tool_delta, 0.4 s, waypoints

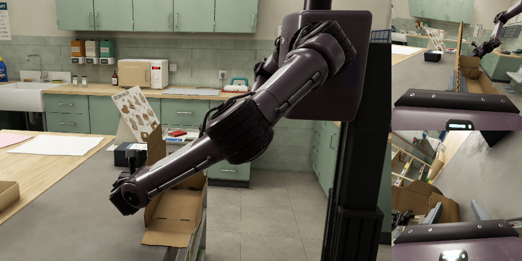R -41 436 1192, -83 44 -34, 9 71 70, 70. L -128 375 938, 13 7 99, 99 -3 -12, 2. Base. Camera 517, 0 26 97, 100 -2 0

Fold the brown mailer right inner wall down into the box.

R476461521500501500501 L495502499499500499498 B500500500
